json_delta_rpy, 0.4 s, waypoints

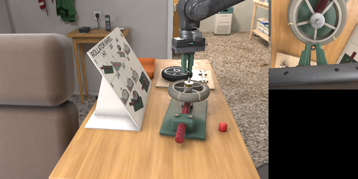R 638 -56 138, 0 0 -100, 100 7 0, 12. Camera 952 790 457, -12 -91 -41, -99 15 -4

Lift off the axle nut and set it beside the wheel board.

{"arm": {"position": {"x": -11.6, "y": -59.4, "z": -44.5}, "rotation": {"roll": -0.3, "pitch": 0.3, "yaw": -24.7}, "grip": 0.00}}
